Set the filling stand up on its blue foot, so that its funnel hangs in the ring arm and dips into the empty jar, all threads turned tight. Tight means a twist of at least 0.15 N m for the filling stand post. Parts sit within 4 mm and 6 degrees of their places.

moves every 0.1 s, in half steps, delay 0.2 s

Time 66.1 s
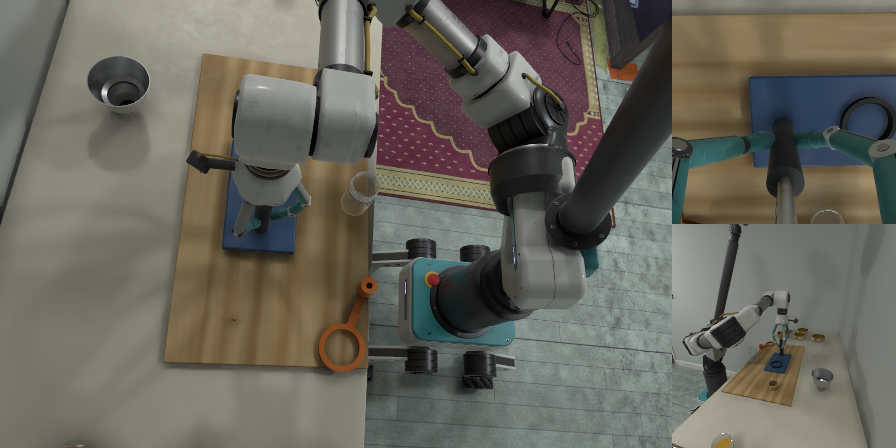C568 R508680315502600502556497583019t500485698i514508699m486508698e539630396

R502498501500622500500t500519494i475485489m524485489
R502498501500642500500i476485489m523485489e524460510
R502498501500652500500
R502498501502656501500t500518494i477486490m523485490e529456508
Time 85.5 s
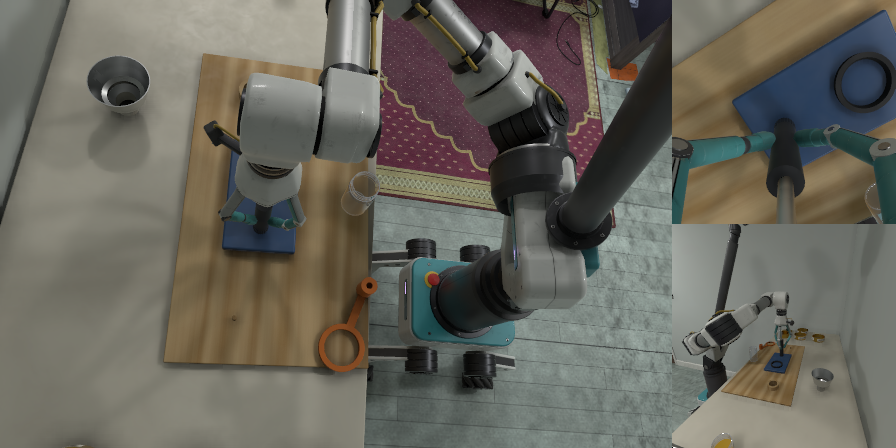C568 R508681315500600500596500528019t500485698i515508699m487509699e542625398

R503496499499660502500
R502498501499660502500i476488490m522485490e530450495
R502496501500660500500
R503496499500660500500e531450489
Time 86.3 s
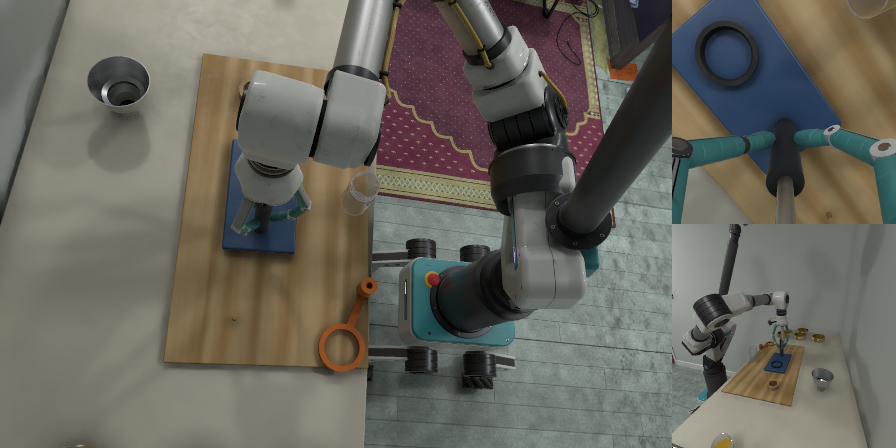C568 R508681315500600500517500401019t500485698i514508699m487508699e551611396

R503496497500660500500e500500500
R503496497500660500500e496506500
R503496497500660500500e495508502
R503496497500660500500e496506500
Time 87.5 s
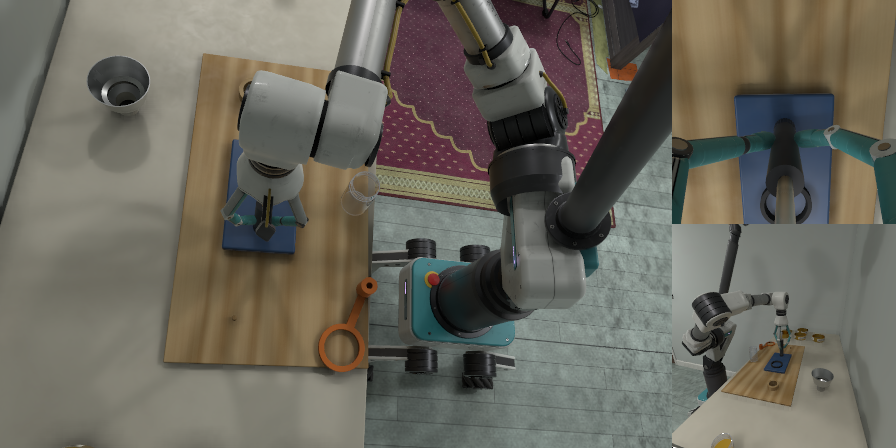C568 R508681315500600500422500563019t500485698i514508699m487508699e551610396

R503496499500538500500t500499500i501501500m499501500
R503498499500490500500t500498500i501501500m499501500
R503498499500434500500t500498500i501501500m498500500
R501500498500390500500t500497500i503502500m497501500e469544511
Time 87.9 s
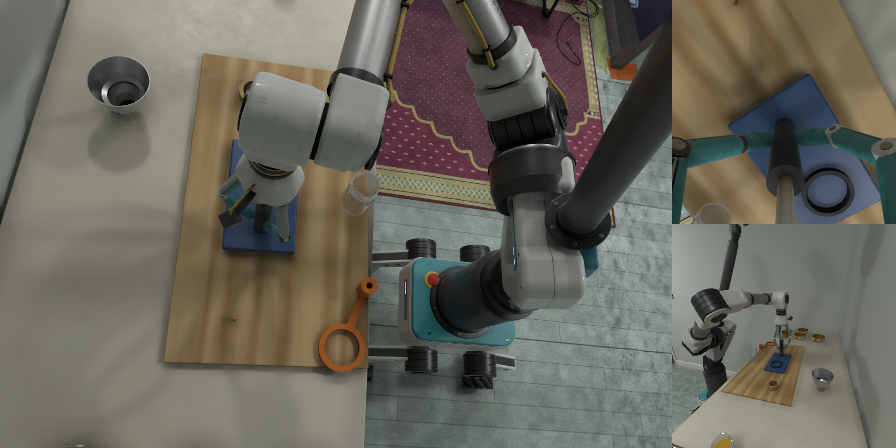C568 R508680315500600500456500590024t500482699i516509699m485510699e553608395

R501498498500360500500
R501498498500346500500t500498500m498501500
R503498499500340500500t500498500m498501500e466556510
R501498498500338500500i501500500
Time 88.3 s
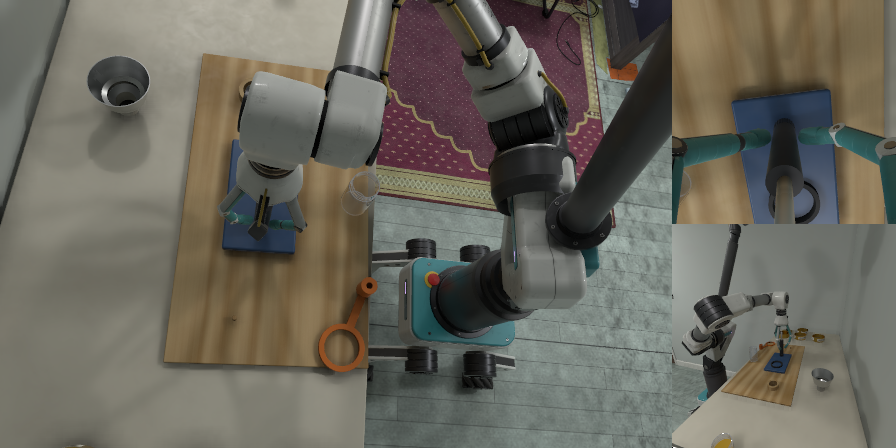C568 R508681315500600500416500555030t500480699i519511699m482511699e550612397

R501498498500338500500t500498500
R503498497500338500500m499500500e470556505
R503498499500338500500
R503498499502338501500
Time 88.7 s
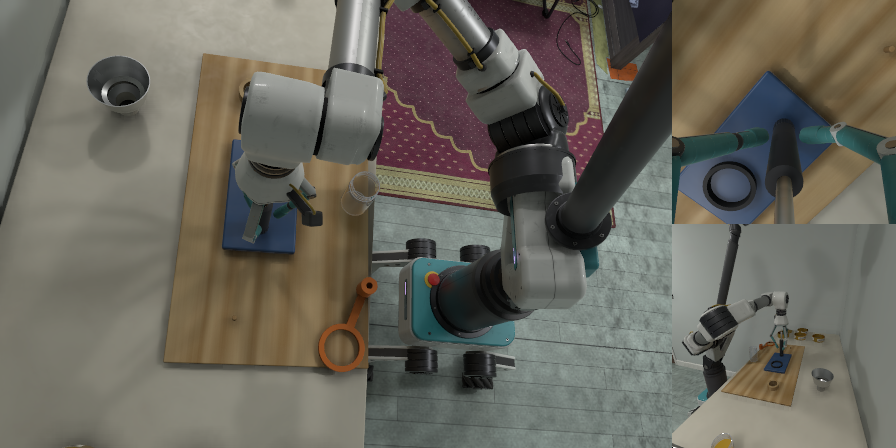C568 R508681315500600499404500473033t500477699i520511699m480512699e545621398

R501498498502338501500e484530498
R501498498502338501500e488522497
R502496496500338500500e497506501
R503496497500338500500e496510500
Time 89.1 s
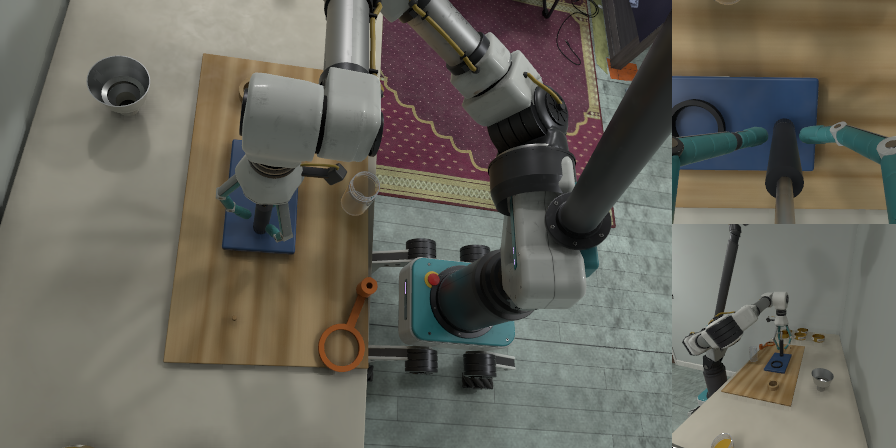C568 R508681315500600500468500405034t500477699i520511699m480512699e541628398

R501498498500338500500e501500503
R503498499500338500500e499504502
R503498499500338500500e501500503
R501500498500338500500e496510500
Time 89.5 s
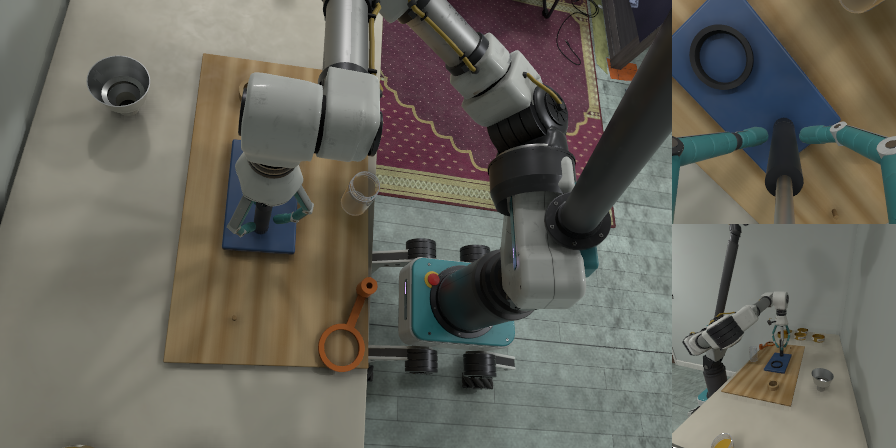C568 R508680315500600500550500414034t500477699i520511699m480512699e541628398

R501498498500338500500e500500500
R502496496500338500500e497506501
R503496497499338502500e498504499
R503498497499338502500e497510503
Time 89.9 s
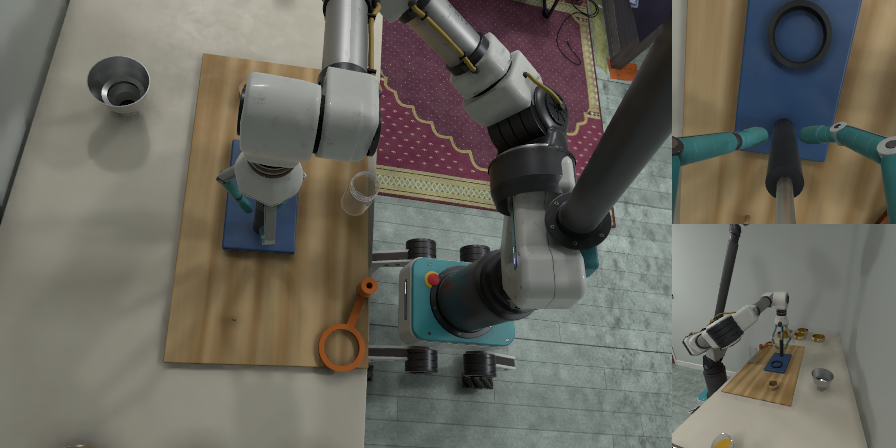C568 R508681315500600500598500482034t500477699i520511699m480512699e541628398

R503498499499338502500
R501498498500344500500t500501500i498499500m502499500e485534500
R501498498502374501500t500507500i496498500m504497500
R501498498502412501500t500509500
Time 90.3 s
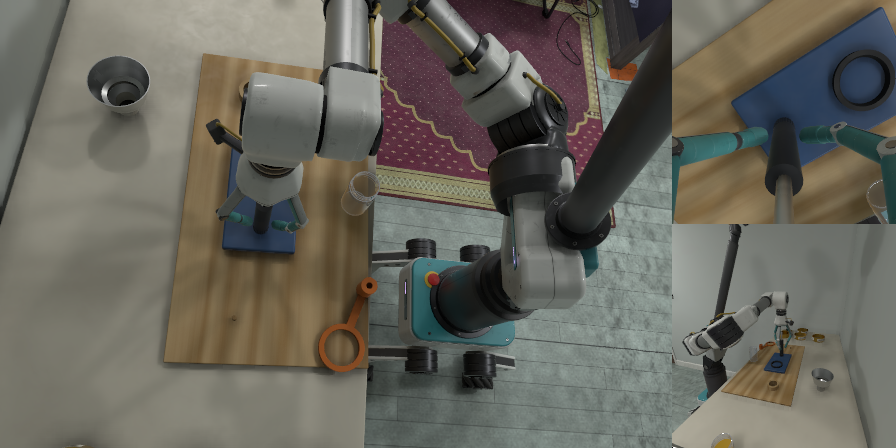C568 R508681315500600499584500554034t500477699i520511699m480512699e540629398

R503498497500450500500t500504500i496498500m504497500
Rt500499500i496498500m504498500
R503498499m504498500
Rt500507498i493496497m508496497
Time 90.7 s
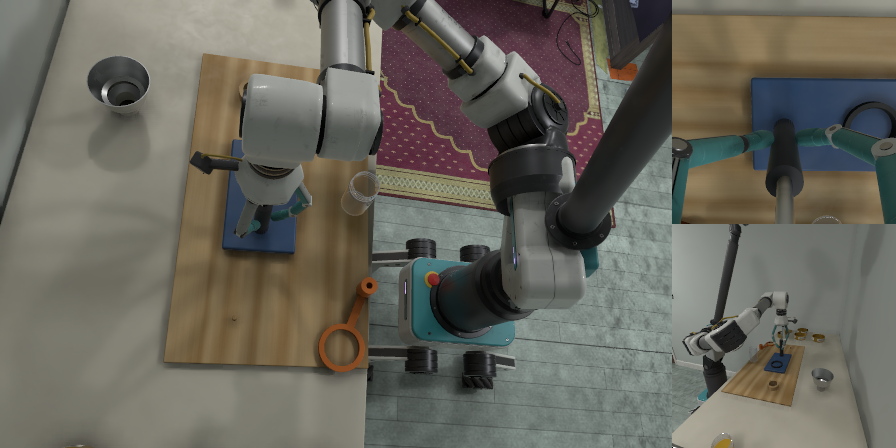C568 R508681315500600500551500586023t500483699i516509699m484509700e538633398

Rt500513496i486492494m515492494
Rt500517495i480489492m521489491
R503498499502504501500t500516495
R503498499502524501500i481489492
R503498499502552501500e507486503
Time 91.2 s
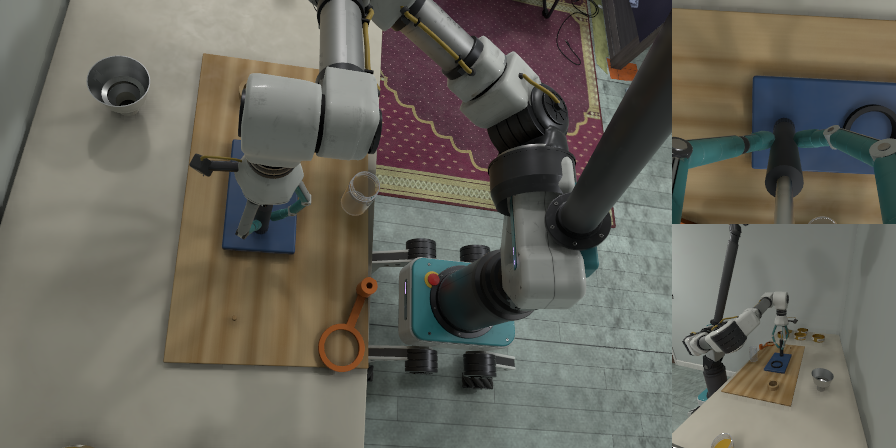C568 R508681315500600500548500587019t500484699i514508699m486507699e538634398

R503498499500590500500t500516494i479488491m521488491
R503498499499622502500t500517494i477488491m522487490e519464506
R503498499499642502500t500518494i477488490m523487490
R503498499500652500500e524454504
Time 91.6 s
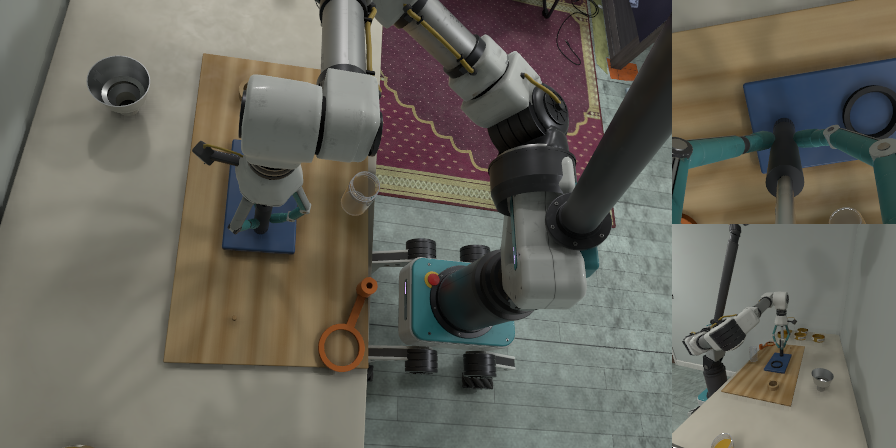C568 R508681315500600500578500563019t500484698i514508699m486508699e540630398

R503498499500656500500
R503498499500658500500e526454500
R503498499500658500500
R503498499500658500500e528452496
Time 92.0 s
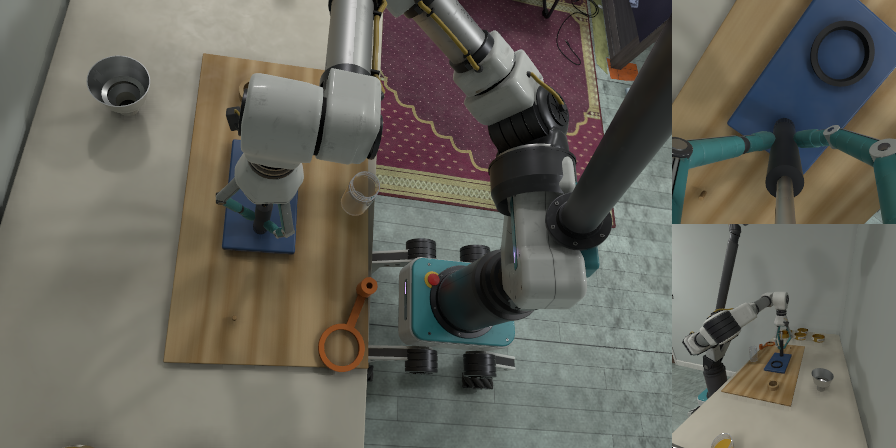C568 R508681315500600500600500498019t500484698i514508699m486508699e543625398

R503496499500658500500
R503496497500658500500e529448488
R503498497500658500500
R503498497500658500500e518470492
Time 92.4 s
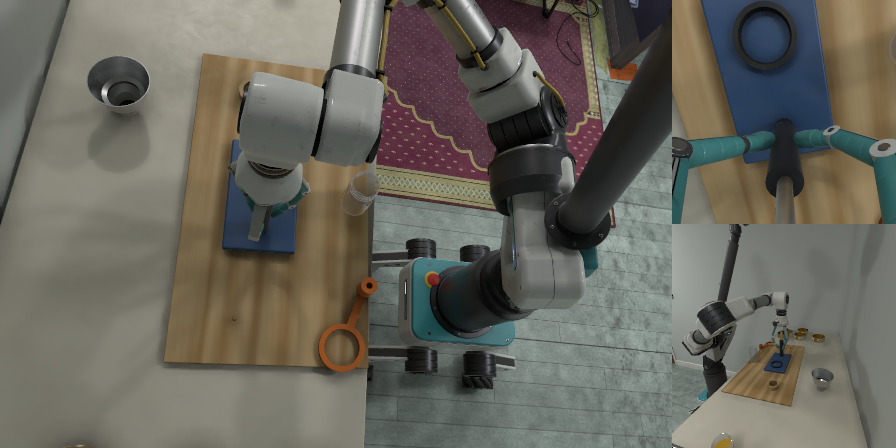C568 R508681315500600500557500418019t500485698i514508698m486508699e548615397

R503498497500658500500e511482494
R503498497500656500500e501498498
R503498497500644500500
R502498496500630500500e496506500
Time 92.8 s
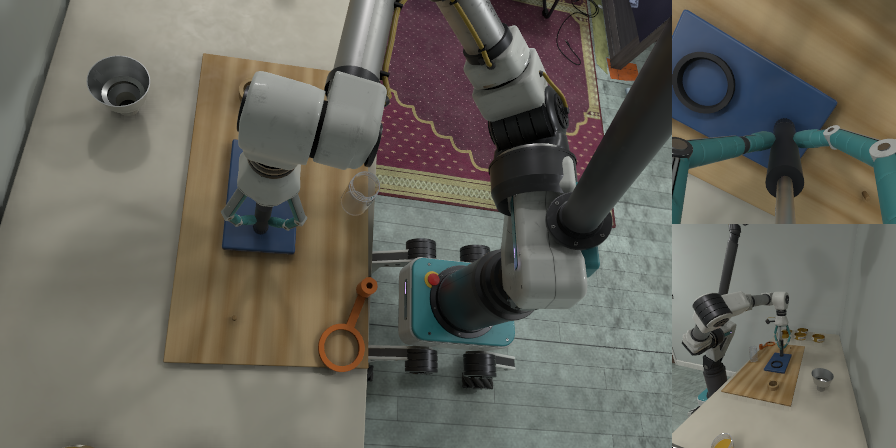C568 R508681315500600500488500401019t500485698i514508699m486508699e551611396

R502498496500610500500
R502498496500594500500e497504501
R502496496500584500500e492512503
R502498496502578501500m524488490
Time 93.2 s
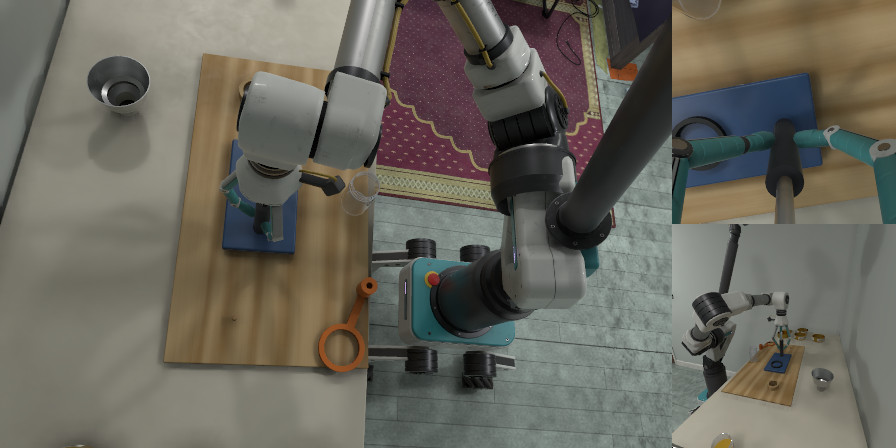C568 R508681315500600500428500431019t500485698i514508698m486508699e551610396

R501498498500576500500
R502496496500576500500
R502498496500576500500e497506503
R502498496500576500500i476489490m522487490e494510504
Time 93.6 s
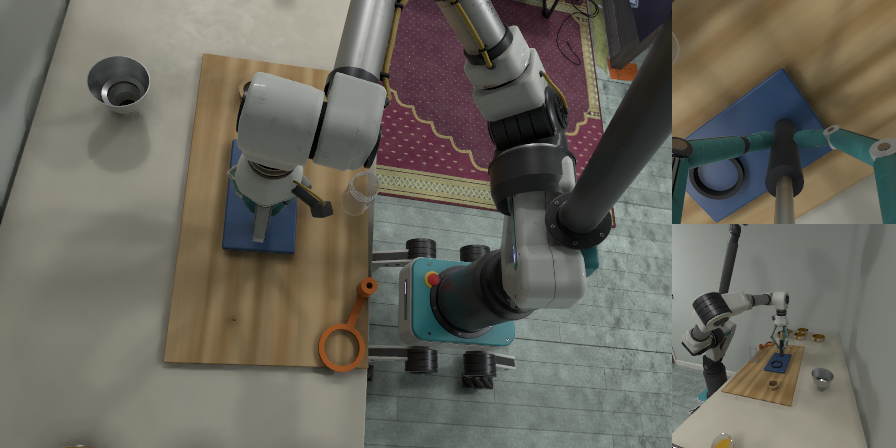C568 R508681315500600500404500471019t500485698i515508699m487509699e551610396

R502498496500576500500i475491490m521485490
R502498496499576502500i474493491e497506503
R502496496501576503500i474494491m519483491e494510504
R502498496501572503500i473495491m518482491
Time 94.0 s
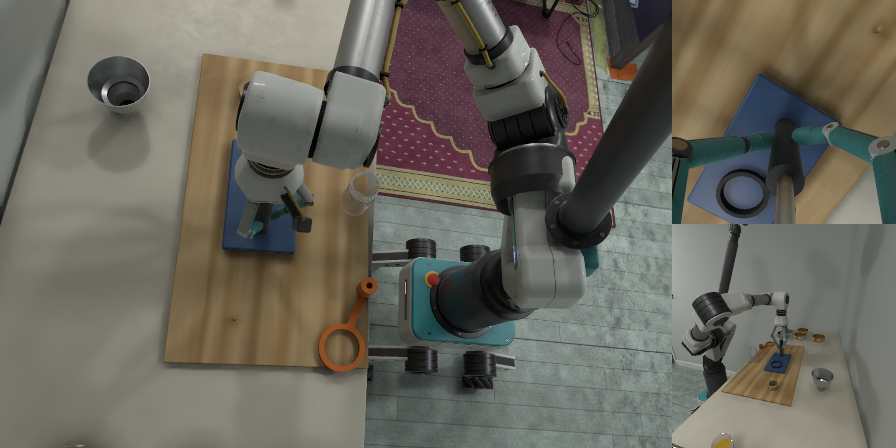C568 R508681315500600500401500511019t500485698i516505699m489511698e551610396

R500498496500560500500i472496490m517480491
R500496496500546500500i471498490m516479491
R501498498500492500500i470499490m515478491e497506503
Ri470500490m515477491
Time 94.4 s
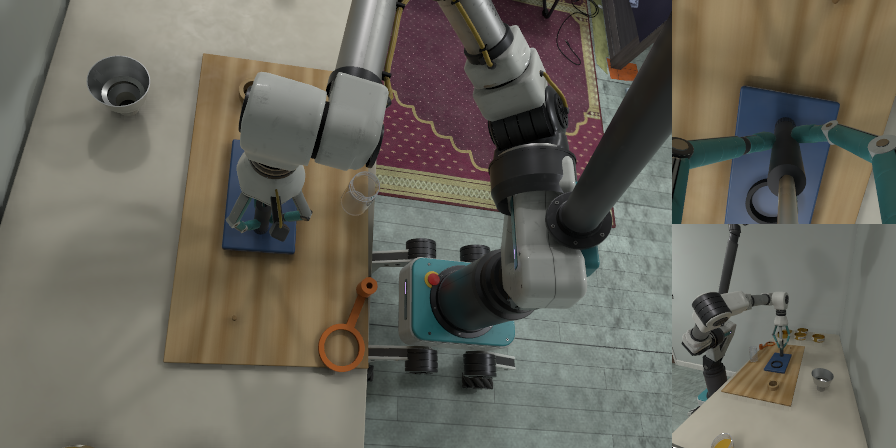C568 R508681315500600500410500543019t500485698i517504699m490512698e551610396

hold
Ri470500490m515477491
hold
Rt500512496i479498494m513487494
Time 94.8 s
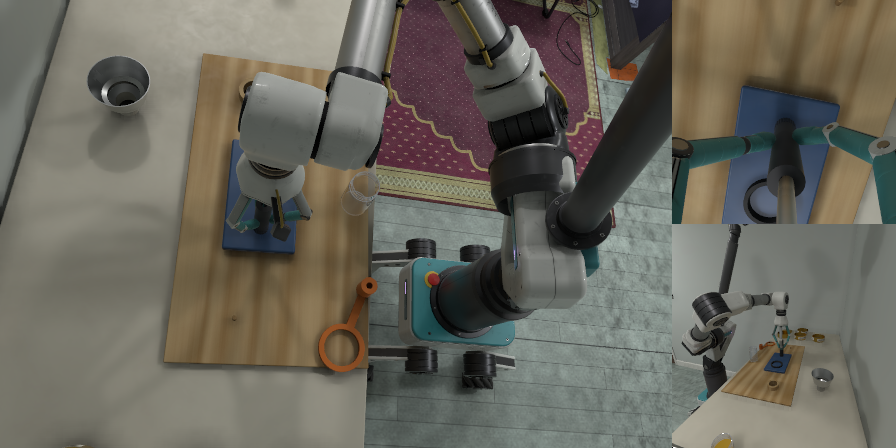C568 R508681315500600500406500534019t500485698i516506699m488511699e551610396

Rt500503499i494500499m504495499
Rt500499500i501500500m499500500
Rt500499500i501501500m499500500
Rt500498500i501501500m498501500
Rt500498500i501502500m498501500
Rt500494500i504504500m494502500
Ri503505500m494501500
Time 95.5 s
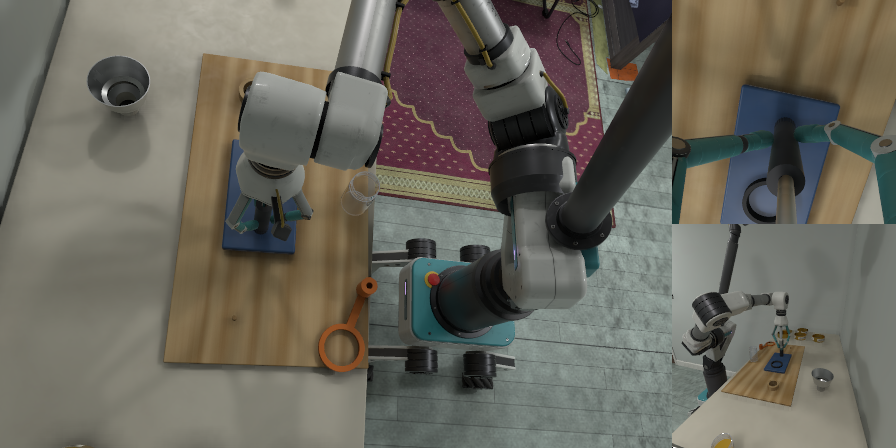C568 R508681315500600500406500534024t500482699i519507699m487512699e551610396

Rt500496501m495500500
Rt500498501i500502500m497499500
hold
hold
R503468497t500496500i502502500m497501500
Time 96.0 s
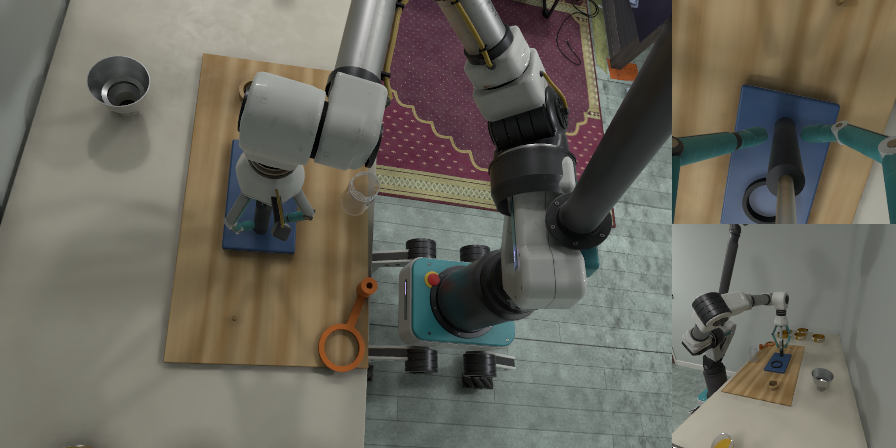C568 R508681315500600500406500534036t500476700i522512699m479512699e551610396

R503434497t500491500i507505500m492504500
R502388496t500486500i512507500m488507500
R503360497t500484500i515508500m485508500e524458473
R511352500t500486500i513507500m487507500e528454473
R522362505e531456478
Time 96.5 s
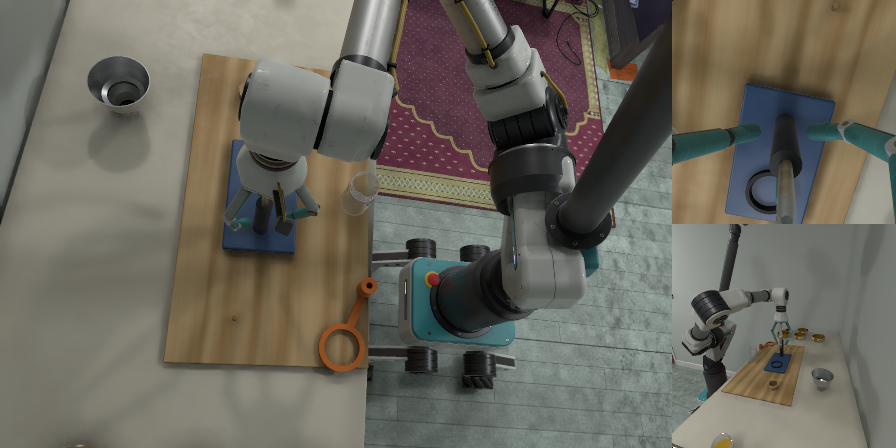C568 R508674315500600500406500534053t500466700i528517699m472516700e553608395

R549398513e528474505
R576438525m499501500e524496536
R612484539e530514570
R637516550e527534593
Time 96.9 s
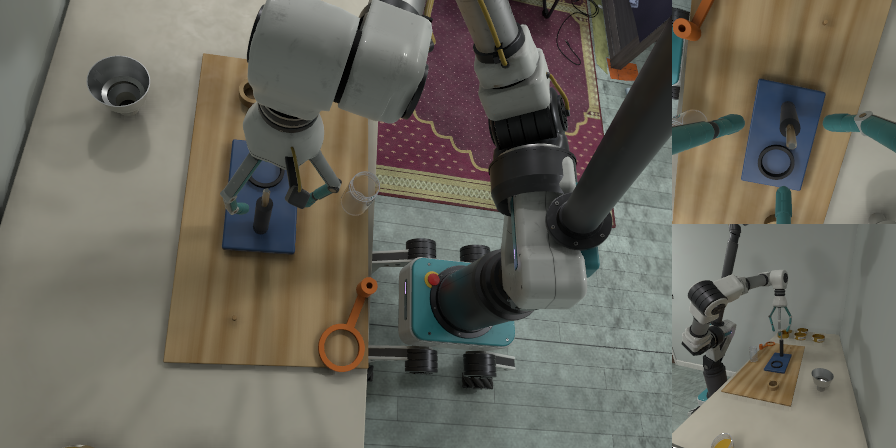C568 R511653316500600500406500534081t500453700i541523699m459523699e558601392

R654540556e533542604
R659556556e524556600
R637574550e518558587
R610588538e515554573
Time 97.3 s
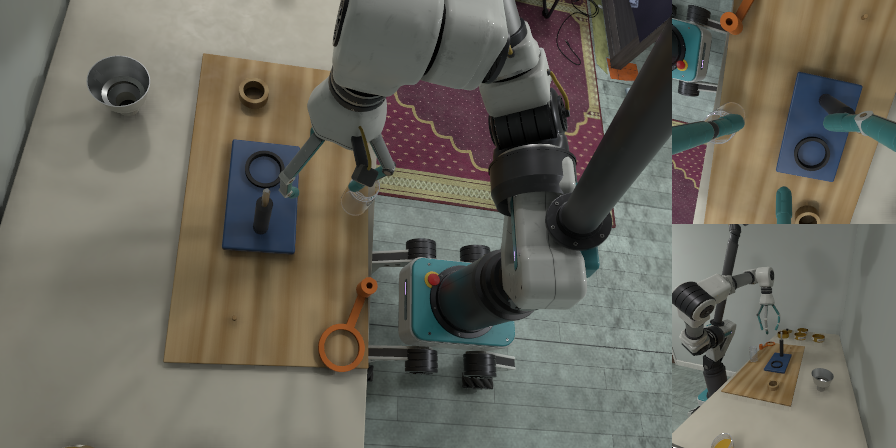C568 R532653324499600500406499534081t500453700i541523699m459523699e564605408

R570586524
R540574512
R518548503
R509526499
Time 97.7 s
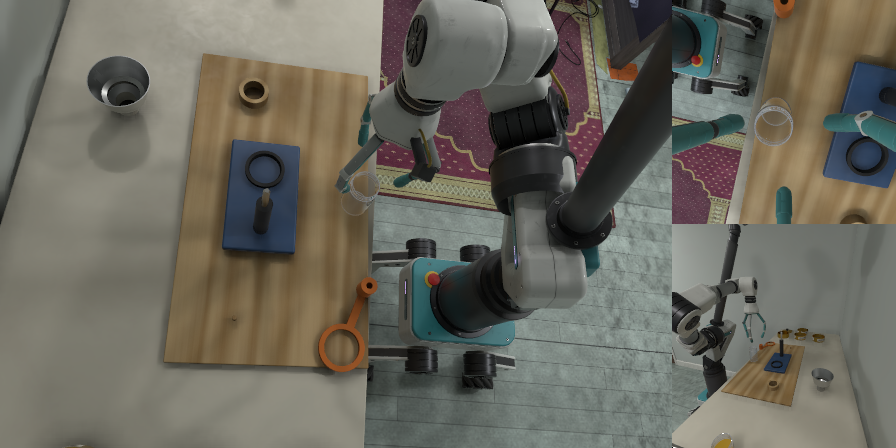C568 R548665330499600500406499534081t500453700i541523699m459523699e566611416

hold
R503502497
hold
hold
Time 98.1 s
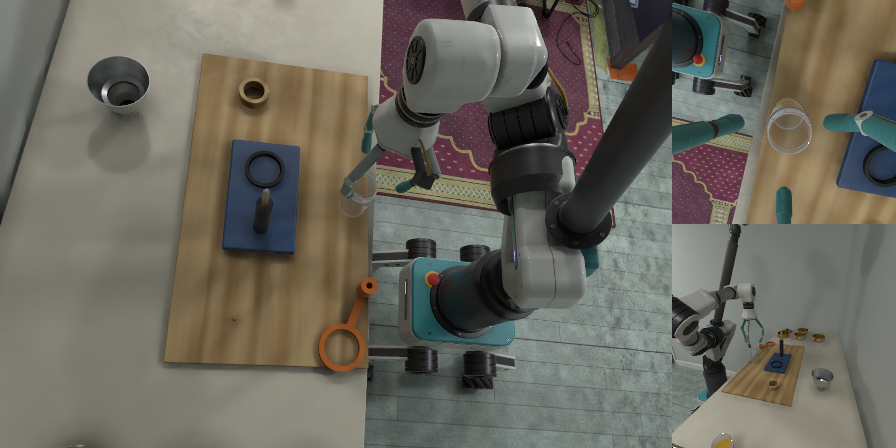C568 R550671330500600500406500534081t500453700i541523699m459523699e566613418

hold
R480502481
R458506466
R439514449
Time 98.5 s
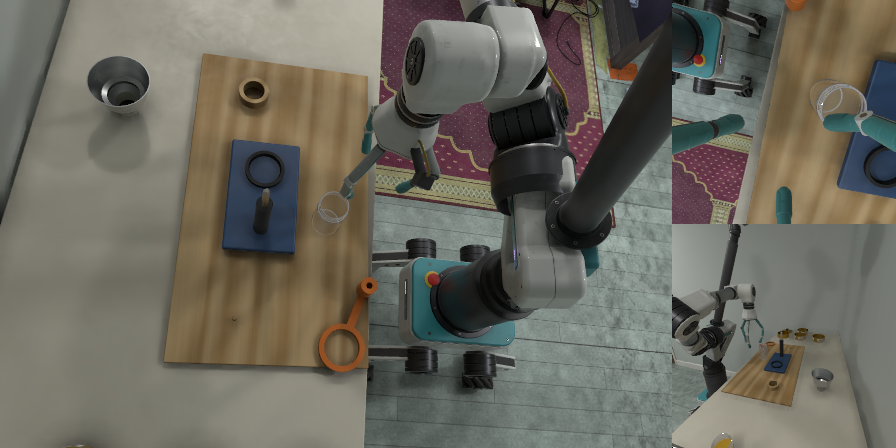C568 R550671330500600500406500534081t500453700i541523699m459523699e565613418

R434520445
R447538455
R465556470t500503500i498499500m502499500
R483564484t500505500i496498500m504498500
